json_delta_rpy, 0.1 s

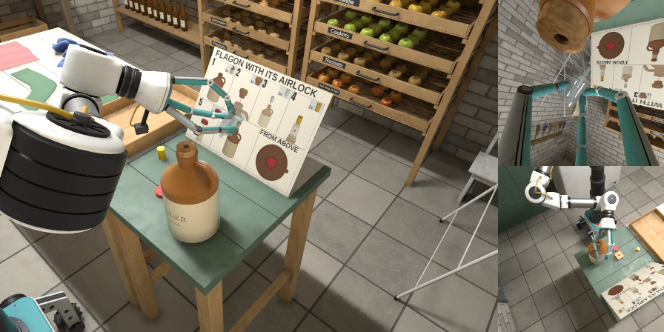R 635 -314 285, 75 -49 -45, 62 75 22, 21, tips 0 -34 201, 4 7 197, -5 7 197. Base. Camera 183 -788 716, 56 51 -66, 69 -72 3

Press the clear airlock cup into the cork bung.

{"arm": {"position": {"x": -12.4, "y": 4.1, "z": 7.5}, "rotation": {"roll": -3.0, "pitch": -1.7, "yaw": 2.3}, "grip": 0.22}}
